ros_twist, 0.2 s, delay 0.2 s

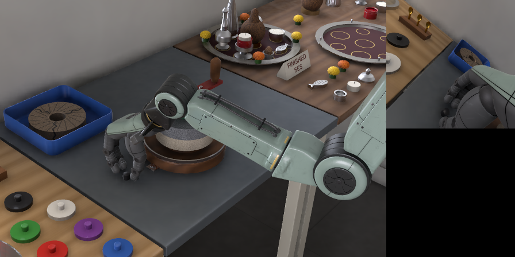R 420 -481 28, 0 0 -100, 33 -95 0, 28, tips 19 32 149, 30 79 150, 8 80 150, -13 48 80. Base. Camera 871 519 854, -44 -71 -55, -86 50 4

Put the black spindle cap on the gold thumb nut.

twist: {linear: {x: 0.000, y: 0.000, z: 0.000}, angular: {x: 0.00, y: 0.00, z: 0.00}}
gripper: {position: 0.026}
thumb: {thumb_x: -0.001, thumb_y: 0.008, thumb_z: -0.001}
index: {index_x: 0.000, index_y: -0.010, index_z: -0.001}
middle: {middle_x: 0.000, middle_y: -0.011, middle_z: 0.000}
ring: {ring_x: 0.000, ring_y: 0.000, ring_z: 0.000}
cmd_vel: {linear: {x: 0.000, y: 0.000}, angular: {z: 0.00}}
